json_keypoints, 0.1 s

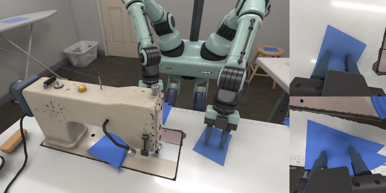R 408 -129 16, 12 4 -99, 30 -95 0, 54. L 532 127 17, 25 -2 -97, -9 -100 0, 39. Camera 971 21 492, -78 -24 -58, -28 96 -2
{"right": {"points": [393.7, -133.3, 135.4, 397.2, -93.1, 16.4, 419.5, -164.1, 16.3]}, "left": {"points": [502.1, 130.2, 133.0, 528.9, 98.1, 16.8, 534.2, 156.6, 16.7]}}

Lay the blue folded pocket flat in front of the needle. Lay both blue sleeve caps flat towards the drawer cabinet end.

{"right": {"points": [403.2, -212.1, 133.5, 401.1, -171.8, 14.5, 431.4, -239.8, 14.2]}, "left": {"points": [479.8, 110.5, 131.8, 503.4, 81.8, 14.0, 501.0, 140.4, 13.8]}}
